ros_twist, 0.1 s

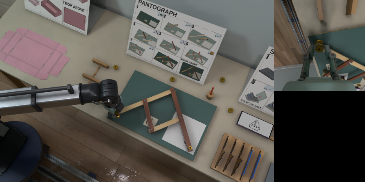R 667 417 66, 0 0 -100, 13 99 0, 33. Base. Camera 997 123 1239, -23 33 -92, 88 47 -5

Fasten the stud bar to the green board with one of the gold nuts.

twist: {linear: {x: 0.000, y: 0.000, z: 0.000}, angular: {x: 0.00, y: 0.00, z: 2.25}}
gripper: {position: 0.033}
cmd_vel: {linear: {x: 0.000, y: 0.000}, angular: {z: 0.00}}
